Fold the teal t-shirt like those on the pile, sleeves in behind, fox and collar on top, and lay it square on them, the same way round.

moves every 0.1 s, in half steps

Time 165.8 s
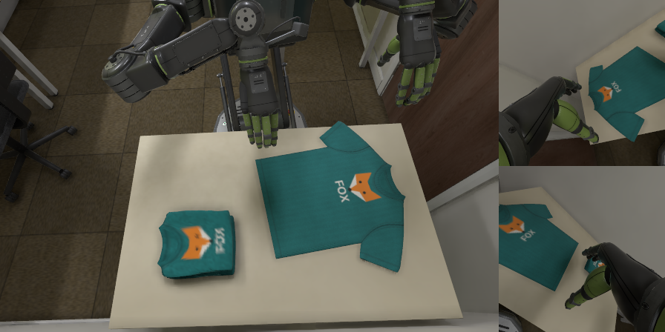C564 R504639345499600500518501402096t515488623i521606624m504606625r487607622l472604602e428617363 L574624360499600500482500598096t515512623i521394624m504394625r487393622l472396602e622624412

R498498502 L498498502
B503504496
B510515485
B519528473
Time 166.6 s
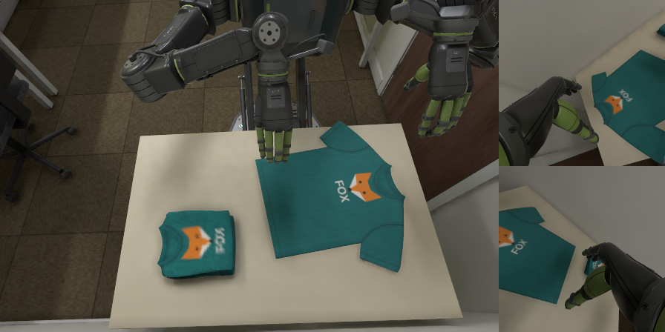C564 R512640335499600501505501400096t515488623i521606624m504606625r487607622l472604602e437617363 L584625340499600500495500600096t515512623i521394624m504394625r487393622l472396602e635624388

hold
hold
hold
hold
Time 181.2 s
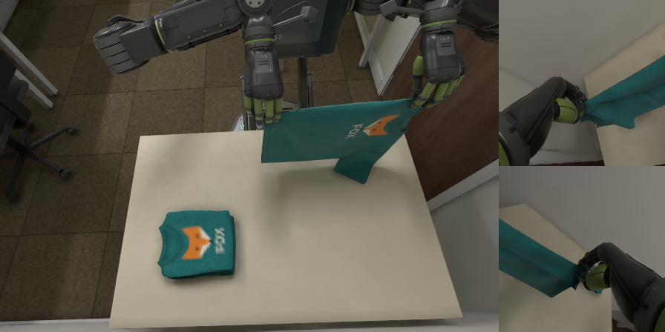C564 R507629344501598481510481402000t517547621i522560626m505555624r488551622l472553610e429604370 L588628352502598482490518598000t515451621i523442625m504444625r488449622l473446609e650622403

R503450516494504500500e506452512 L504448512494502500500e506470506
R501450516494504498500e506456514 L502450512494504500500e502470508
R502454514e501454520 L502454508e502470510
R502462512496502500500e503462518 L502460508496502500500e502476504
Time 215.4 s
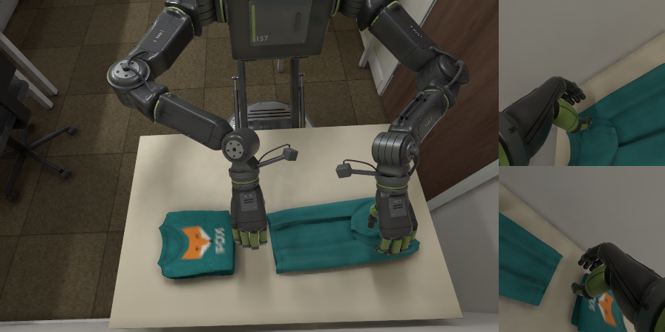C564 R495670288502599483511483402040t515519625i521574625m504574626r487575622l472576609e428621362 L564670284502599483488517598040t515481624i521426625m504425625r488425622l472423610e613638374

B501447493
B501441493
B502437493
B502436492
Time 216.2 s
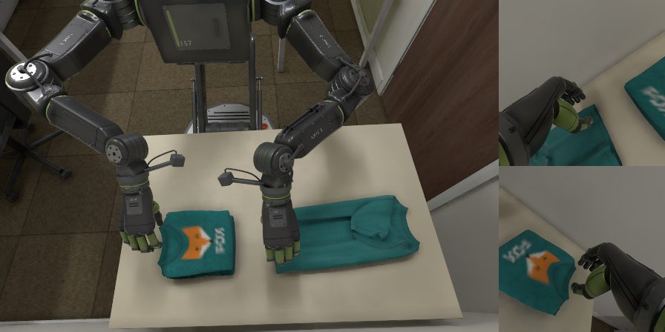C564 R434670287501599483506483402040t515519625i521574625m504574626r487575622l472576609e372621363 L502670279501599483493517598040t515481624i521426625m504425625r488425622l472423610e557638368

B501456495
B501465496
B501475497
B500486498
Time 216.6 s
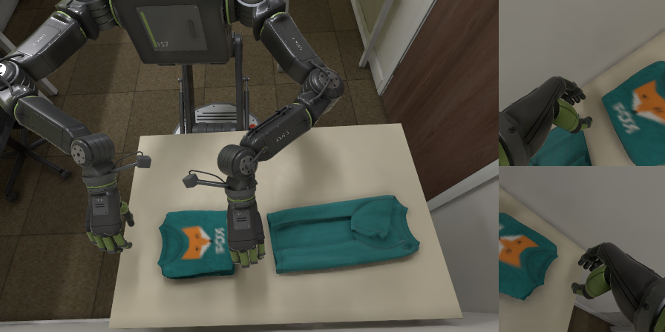C564 R418670287501599483505483402040t515519625i521574625m504574626r487575622l472576609e355621364 L486670279501599483494517598040t515481624i521426625m504425625r488425622l472423610e539638366

hold
hold
hold
hold
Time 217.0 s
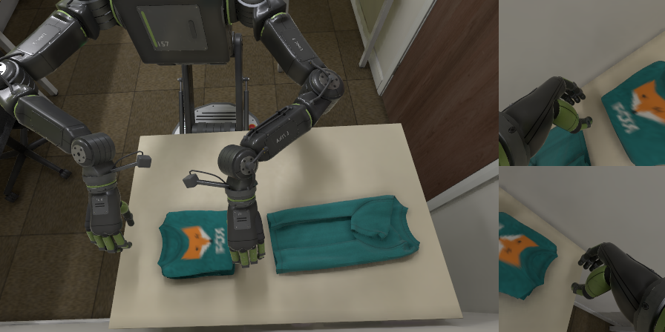C564 R418670287501599483505483402040t515519625i521574625m504574626r487575622l472576609e353621364 L487670279501599483494517598040t515481624i521426625m504425625r488425622l472423610e538638366

hold
hold
R500498502
hold
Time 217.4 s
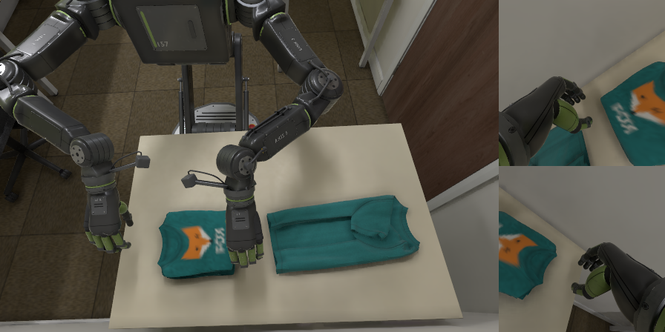C564 R418670287501599483505483402040t515519625i521574625m504574626r487575622l472576609e353621364 L486670279501599483494517598040t515481624i521426625m504425625r488425622l472423610e538638366

hold
hold
R498498506 L502498502500504500500
R496496510 L504500504500508500500t500498500r500501500l500501500
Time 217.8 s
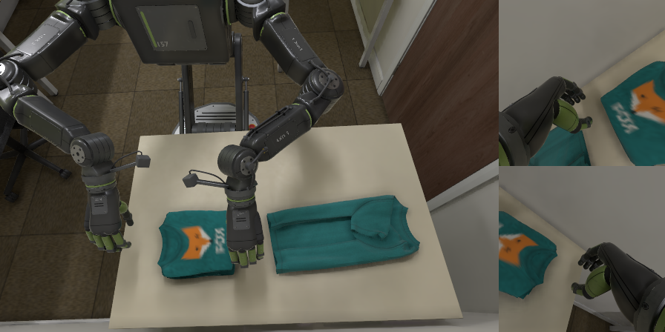C564 R418670288501599483505483402040t515519625i521574625m504574626r487575622l472576609e353621365 L487670279501599483496517599040t515481624i521426625m504425625r488425622l472423610e538638366

R493496516502498500500 L508502506502516498500t500499500i500501500m500501500
R493496524504496500500 L514504508504522498500t500499500i500500501m500501500
R491496528504498500500 L518506511504528498500i500501500
R489496532504498500500 L518508511504532498500t500499500r500501500l500501500
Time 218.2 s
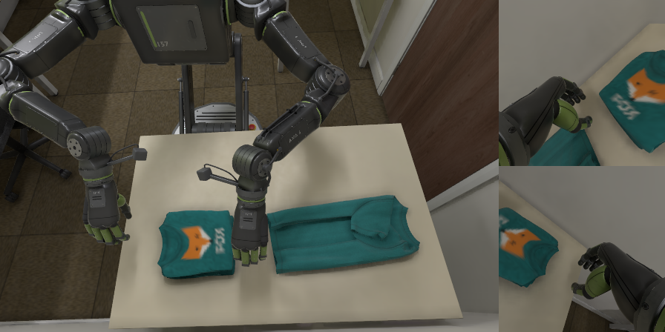C564 R416670293501599485507485401040t515519625i521574625m504574626r487575622l472576609e350621366 L490672280499599486515514598038t515480624i521427626m504426625r488426622l472424610e543638369

R489494534504496500500 L520508511504534498500m500501500
R489494532504496500500 L520506511504534498500m500500501r500502500l500502500
R489496532506496500500 L520506511502534498500t500495499i500503500m500501500
R487496532506496500500 L520506511502534498500t500499500i500499500
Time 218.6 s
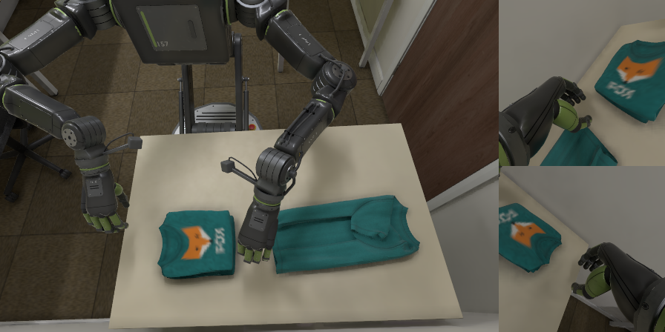C564 R413669300501599489510489401040t515519625i521574625m504574626r487575622l472576609e345620369 L494674282498599489540511591034t515477624i521428625m504427626r488428622l472426610e547638372

R489496532504496500500 L520506511504534496500t500494499i500503500m500503499
R489496532504498500500 L520508511504534496500t500502500i500499500m500501500r500501500l500501500
R489496534506498500500 L520508511504534498500t500496500i500503500m500501500
R489496534506496502500 L520508511504534498500t500502500i500499500r500501500l500501500
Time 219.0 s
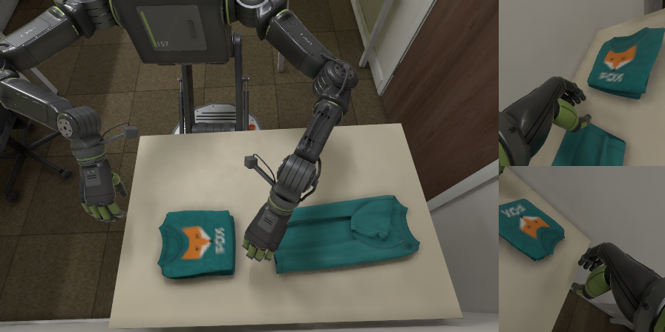C564 R411669307501600492512492401040t515519625i521574625m504574626r487575622l472576609e341619372 L499676285497600493562507578031t515475624i521429625m504429625r488429622l472426610e548639374

R489496532504496502500 L518506511504534496500t500496500i500503500m500501500
R489496532504496500500 L518506511504534496500t500502500i500499500m500499500r500501500l500501500
R487496532506496500500 L518506511504534498500t500496500i500503500m500501500
R487496532 L518506511504534498500t500502500i500499500m500499500r500501500l500502500
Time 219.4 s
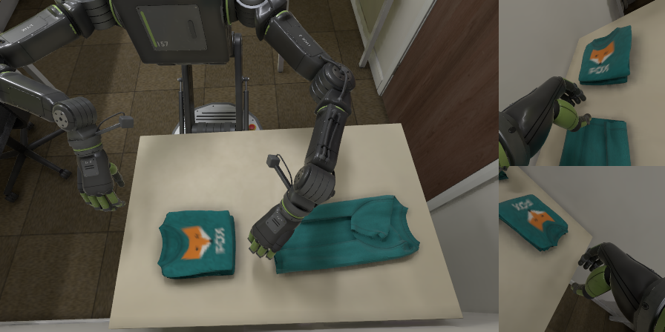C564 R409668313500600496515496401040t515519625i521574625m504574626r487575622l472576609e337618375 L503678287498600496580504559029t515473624i521431625m504429625r488430622l472427610e546639372

R489496532504498500500 L518508511504534496500t500495499i500503499m500502499
R489494532506496500500 L518506511504534496500t500502500i500501500m500503500r500501500
R489496530 L516504511504530498500t500496500i500503500m500501500
R491496526504498500500 L514504508502526498500t501490498i500505499m500502500
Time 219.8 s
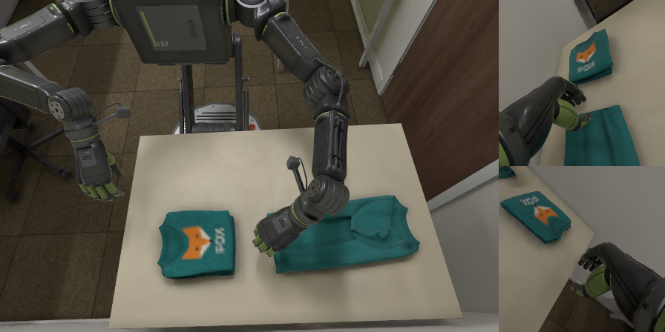C564 R406668320500600499517499401040t515519625i521574625m504574626r487575622l472576609e333618379 L507680289499600499592501538025t515472624i521433625m504431625r488431622l472429610e542639369

R493496518 L510502506502518498500t502482495i500509498m500504499
R498498512502498500500 L506500504502510498500t500505501i500498501m500501501
Lm500499501
L502498502500502500500
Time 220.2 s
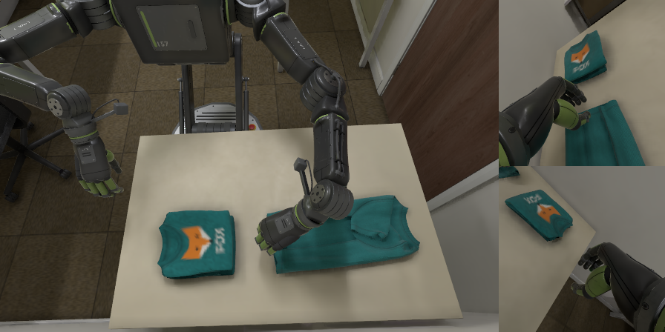C564 R406667322500600500518500402040t515519625i521574625m504574626r487575622l472576609e332618380 L508680289500600500595500532024t516472624i521433626m504432626r488431622l472429610e540638367

L500498504i500498500
hold
hold
R498496502 L498512500e498496500
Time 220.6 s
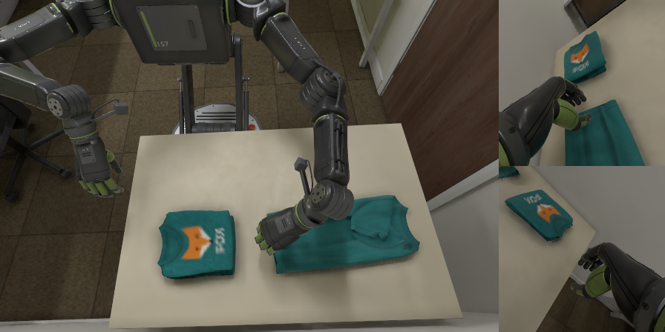C564 R406667322500600500518500402040t515519625i521574625m504574626r487575622l472576609e332618380 L508681289500600500595500531028t515474624i521432625m504431626r488431622l472429610e540638367

L498528500498502498500e494506496
L498534502498504498500e492512496
L498532502500504500500e488514496
R500498502 L498518502
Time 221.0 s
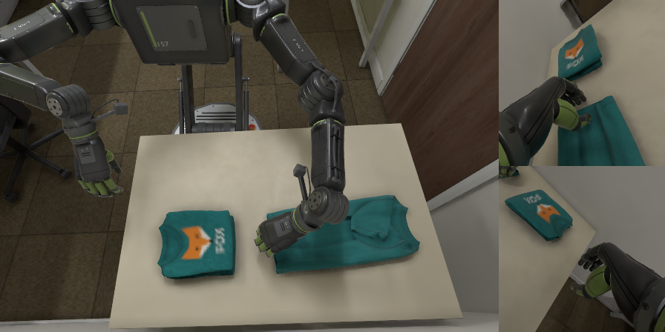C564 R406667322500600500518500402040t515519625i521574625m504574626r487575622l472576609e332618380 L508688289500600500596500529028t515474624i521432625m504431626r488431622l472429610e539640367

L498506502500502500500
L500498502
hold
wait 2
L500500502
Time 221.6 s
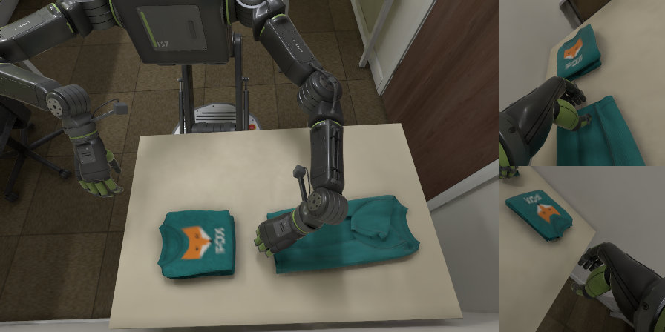C564 R406667322500600500518500402040t515519625i521574625m504574626r487575622l472576609e332618380 L508688289500600500596500528028t515474624i521432625m504431626r488431622l472429610e538640367

L500504502
L500508504
L500508504
L500508502
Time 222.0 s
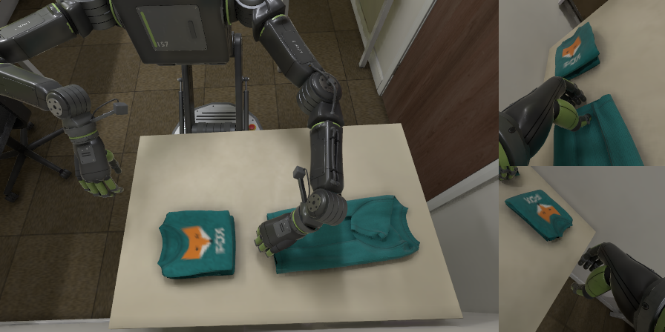C564 R406667322500600500518500402040t515519625i521574625m504574626r487575622l472576609e332618380 L508691289500600500596500528028t515474624i521432625m504431626r488431622l472429610e538641367

L500510502
L500508502
L500498502
hold
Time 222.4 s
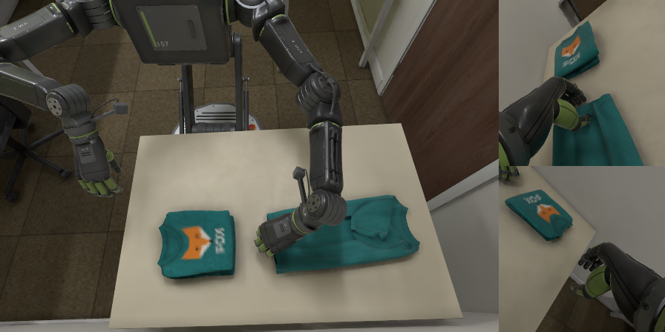C564 R406667322500600500518500402040t515519625i521574625m504574626r487575622l472576609e332618380 L508691289500600500596500528028t515474624i521432625m504431626r488431622l472429610e538642367

Lt499501500
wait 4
L500500502
hold
L500502502
Lm500501500r500504500l501504500
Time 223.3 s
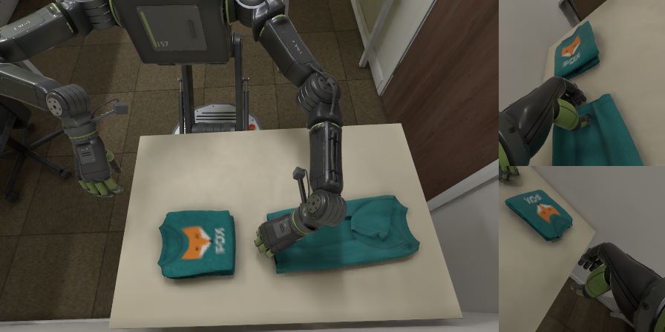C564 R406667322500600500518500402040t515519625i521574625m504574626r487575622l472576609e332618380 L508691289500600500596500528028t515475624i521432625m504431626r488431622l472429610e538642367

L500504502t500494499i500503499m500503499r500507500l501507500
Lt500498500i500502500m500502500r500502500l500502500
Lt501492498i500504499m500502499r500503500l500503500
Lt501485496i500508498m500504499r500502500l500502500
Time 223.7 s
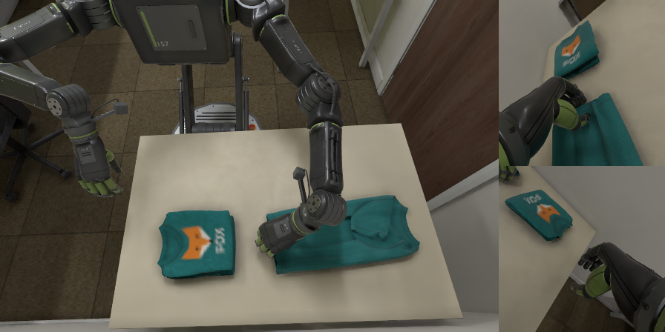C564 R406667322500600500518500402040t515519625i521574625m504574626r487575622l472576609e332618380 L508691289501600500596499528021t515470623i521435625m504434625r488436622l472434610e538642367

Lt502481494i500510497m500505498r500503500
Lt502483495i500508498m500505499r500502500l500502500
Lt502485495i500508498m500506499r500503500l500503500
L498502504t501492498i500506499r500503500
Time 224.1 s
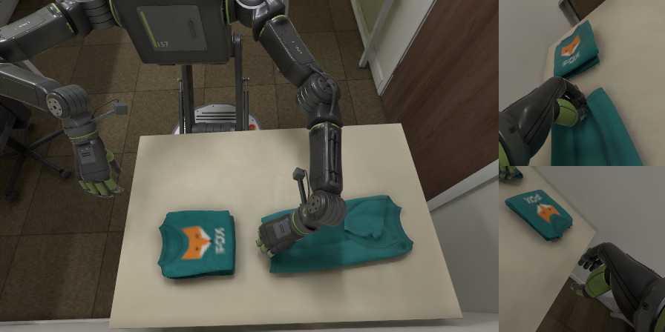C564 R406667322500600500518500402040t515519625i521574625m504574626r487575622l472576609e332618380 L508692289500600500596500528000t516456620i521441623m504440624r488439622l472437610e537642367

Lt500497499i499505499r500504500l500503500
Lt500501501i499503500m500501500r500503500l500503500
L500504502t499503501i500502500r500503500l500503500
Lt500504502i500501500m500500501
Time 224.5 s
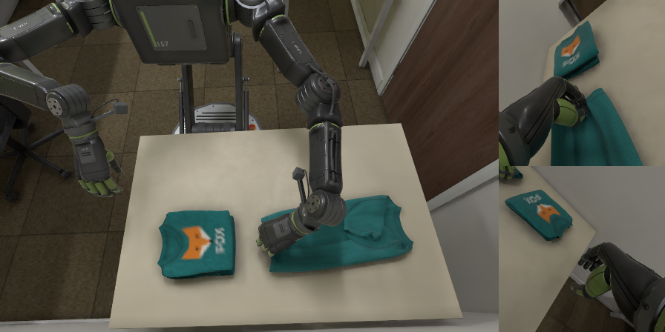C564 R406667322500600500518500402040t515519625i521574625m504574626r487575622l472576609e332618380 L508692289500600500596500528001t516458621i521443624m504441624r488443622l472441610e537642367

L502504502t500504502i500499501m500499501r499500500l500500499
Lt499509503i500495501m500498501r500497500l500497500
Lt500503502i500498501m500499501r500501500l500501500
Lt501496499i500502500m500502500
Lt502485494i500509497m500505498
Lt503475488i499515494m500508497r500502500l500502500
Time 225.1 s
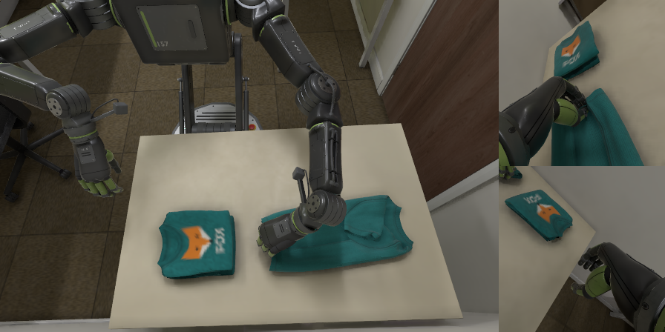C564 R406667322500600500518500402040t515519625i521574625m504574626r487575622l472576609e332618380 L508692289500600500596500528000t516457621i521443624m504442624r488444622l472442609e537642367

Lt504470483i499518492m501509496
Lt505469481i499519491m501508496
Lt505468480i499521491m501508496r500501500l500501500
L500504502t505467480i499522490m500509496r500502500l500501500
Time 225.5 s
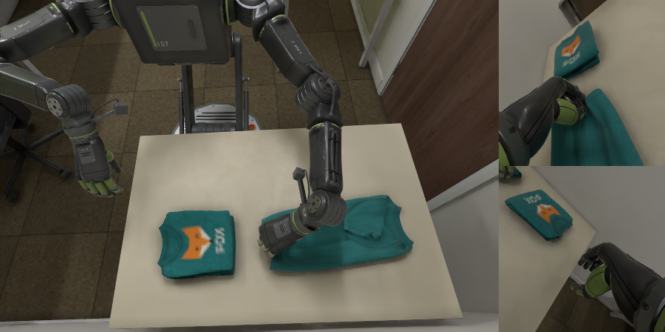C564 R406667322500600500518500402040t515519625i521574625m504574626r487575622l472576609e332618380 L508692289500600500596500528000t515453620i523444624m505445623r488446622l472444609e537642367

Ll500502500
Lm500509496
Li498521490m501510496r500501500l501502500
hold
Lr500501500
Lt507472482i498522490
Lr500501500
Ll500501500
Li498522489m501511495r500501500
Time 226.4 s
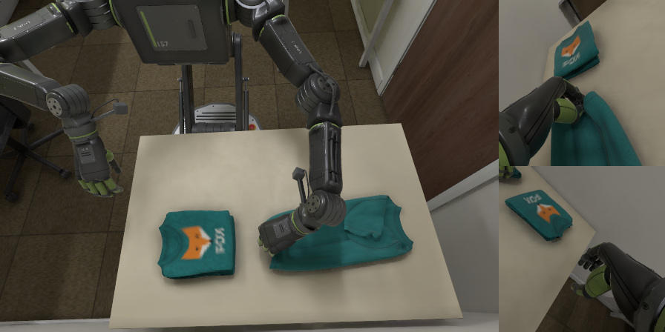C564 R406667322500600500518500402040t515519625i521574625m504574626r487575622l472576609e332618380 L507692289500600500596500528000t513449619i521445625m504446624r488449622l473447609e537642367

Lt507472481
hold
Lr500501500
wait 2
L502498502
L500490502
L496476502
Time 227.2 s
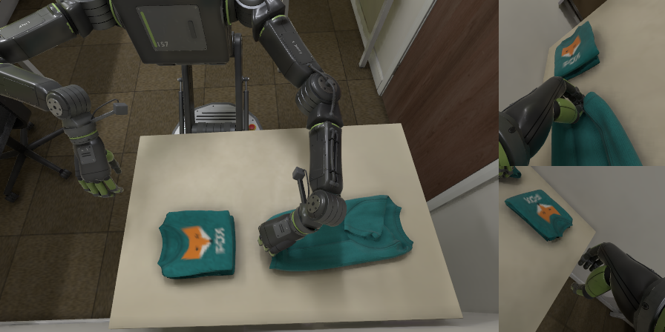C564 R406667322500600500518500402040t515519625i521574625m504574626r487575622l472576609e332618380 L508691289500600500596500528000t513449619i521446624m504446624r488450622l473447609e538642367

L490462502
L484454501
L480452501l500501500
L478458501
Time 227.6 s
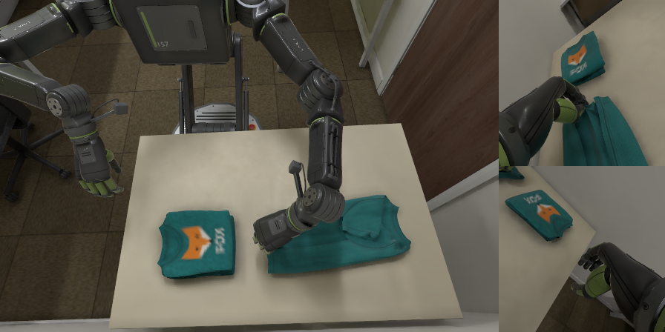C564 R406667322500600500518500402040t515519625i521574625m504574626r487575622l472576609e332618380 L504682289500600500596500528000t513449619i521446624m504446624r488450622l473448609e538639366

L476464501
L472470501
L470472501
L464472501500502500500
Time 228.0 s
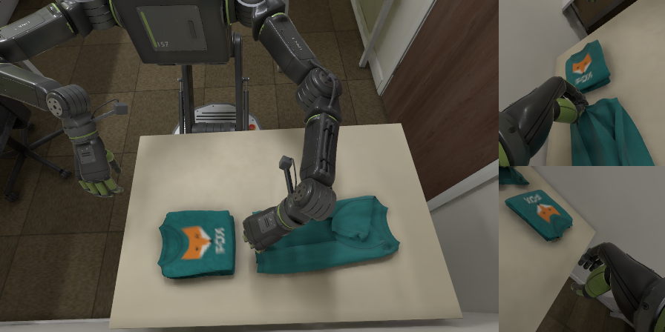C564 R406667322500600500518500402040t515519625i521574625m504574626r487575622l472576609e332618380 L498675289500600500596500528000t513448619i521446624m504446624r488450622l473448609e537636365

L460476501
L456480501
L454480501
L454484503500502500500
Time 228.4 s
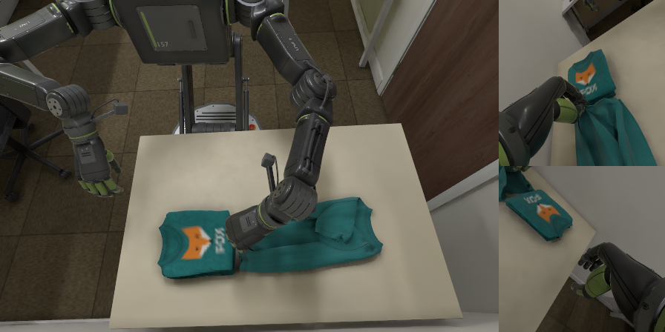C564 R406667322500600500518500402040t515519625i521574625m504574626r487575622l472576609e332618380 L488671288500600500596500527000t513448619i521446624m504446625r488450622l473448609e533635363

L458488501e480488489
L468492501
L480496501
L490498502
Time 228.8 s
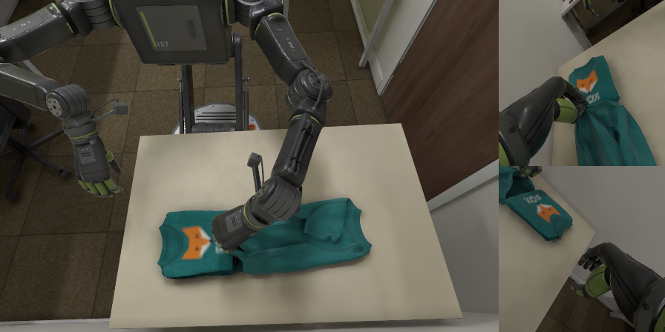C564 R406667322500600500518500402040t515519625i521574625m504574626r487575622l472576609e332618380 L482670288501600500596499527000t513448619i521446624m504446625r488450622l473448609e530633361

hold
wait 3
L500498504
hold
hold
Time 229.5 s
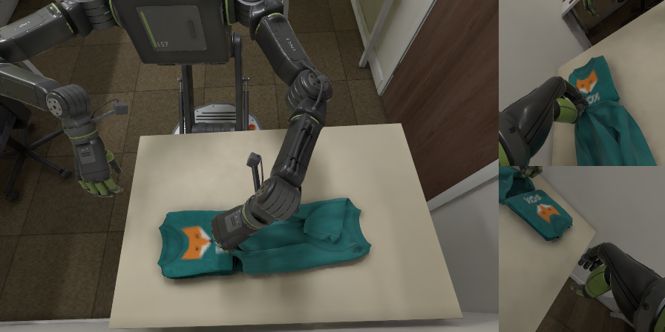C564 R406667322500600500518500402040t515519625i521574625m504574626r487575622l472576609e332618380 L482670288501600500596499527000t513448619i521447624m504445625r488450622l473448609e530633361

Lt508473482
hold
hold
hold
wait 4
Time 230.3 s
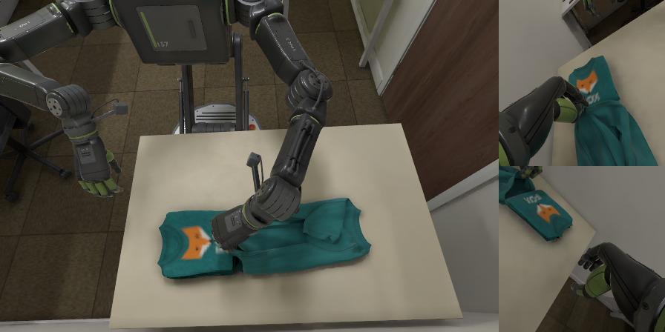C564 R406667322500600500518500402040t515519625i521574625m504574626r487575622l472576609e332618380 L482670288501600500596499527000t513447618i521447624m504444625r488450622l473448609e530633361

L502502502
L504508502
L506516502
L508522502
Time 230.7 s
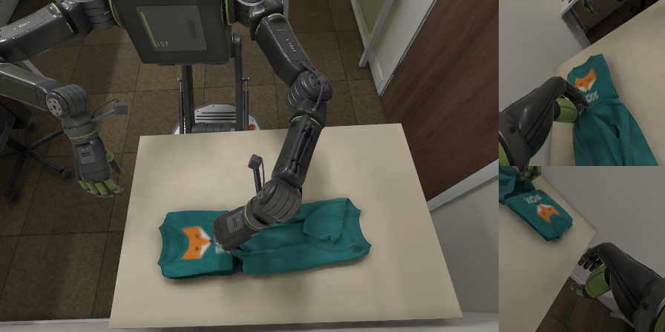C564 R406667322500600500518500402040t515519625i521574625m504574626r487575622l472576609e332618380 L483673288501600500596499527000t513447618i521447624m504444625r488450622l473448609e530635361

L510524502
L512522500500500502500
L514522500
L516522503
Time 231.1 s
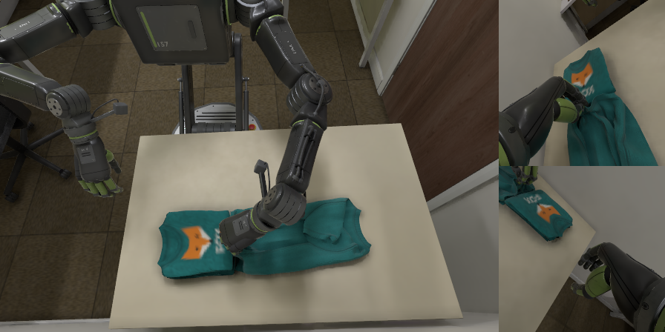C564 R406667322500600500518500402040t515519625i521574625m504574626r487575622l472576609e332618380 L485679288500600500596500527000t513447618i521447624m504444625r488450622l473448609e531637362

L518520503
L520518503
L520518503
L520516503
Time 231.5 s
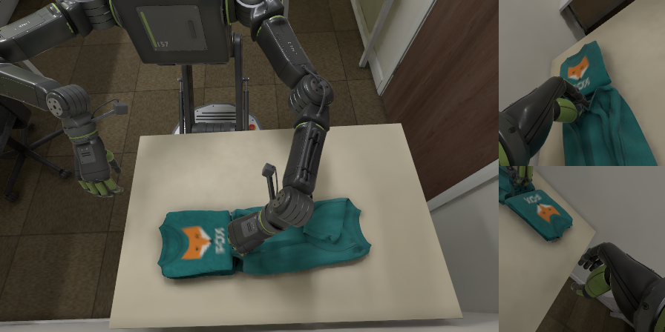C564 R406667322500600500518500402040t515519625i521574625m504574626r487575622l472576609e332618380 L490683288500600500596500527000t513447618i521447624m504444625r488450622l473448609e532640363

L516510503
L512504502
L506502502
hold
